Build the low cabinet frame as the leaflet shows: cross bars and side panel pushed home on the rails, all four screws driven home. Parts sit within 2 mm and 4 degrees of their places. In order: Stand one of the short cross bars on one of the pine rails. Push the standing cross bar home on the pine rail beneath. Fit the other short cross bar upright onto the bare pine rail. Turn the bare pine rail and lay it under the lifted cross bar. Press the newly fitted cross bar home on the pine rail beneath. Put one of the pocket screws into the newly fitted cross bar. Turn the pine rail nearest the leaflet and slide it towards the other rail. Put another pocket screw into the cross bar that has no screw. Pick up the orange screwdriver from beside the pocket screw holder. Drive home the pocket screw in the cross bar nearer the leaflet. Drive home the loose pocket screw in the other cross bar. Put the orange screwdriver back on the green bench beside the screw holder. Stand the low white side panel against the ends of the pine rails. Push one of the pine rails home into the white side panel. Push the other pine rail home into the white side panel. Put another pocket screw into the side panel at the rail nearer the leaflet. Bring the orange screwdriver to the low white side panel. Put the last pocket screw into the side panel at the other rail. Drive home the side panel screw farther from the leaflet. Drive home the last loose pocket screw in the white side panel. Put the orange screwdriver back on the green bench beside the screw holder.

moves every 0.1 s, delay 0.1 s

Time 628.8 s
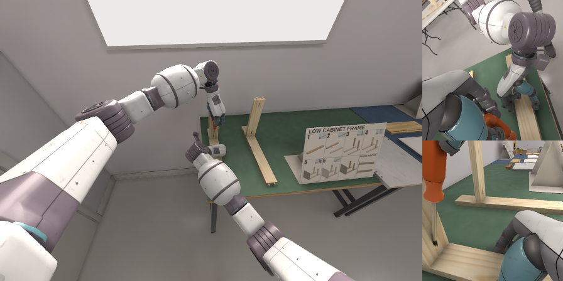C546 R506678401493583555599501512034t522520653i522594655m509556579e547649274 L505628413502594533458471586010t527456652i534421655m508431652e423571339 E502546

L502507502497540516500e543477510
L501507502498540516500t498476490i497518494e538473508
L500507502498541516500e532469506
L500507502498541515500e528474504
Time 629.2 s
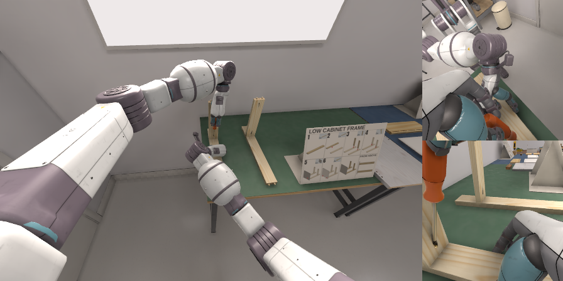C546 R506677400493583555599501512034t522520653i522594655m509556579e547649274 L506628413500596530516471594010t527456652i534421655m508431652e439561343 E502546

L500507501498540515500
L500507501498540515500
L499508501498540515500
L499508501498540515500
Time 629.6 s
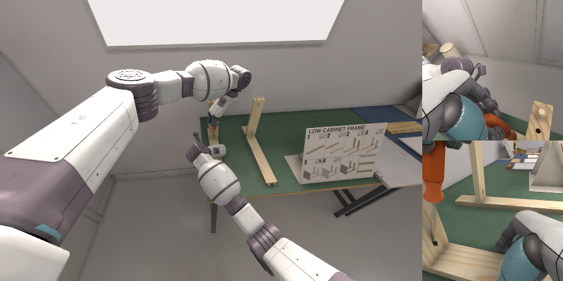C546 R506677400493583555599501512034t522520653i522594655m509556579e547649274 L506628412497596528568481571010t527456652i535421655m508431652e447552345 E502546

L499508500498541515500
L499508501498541514500
L498508501498541514500
L498508501498540514500
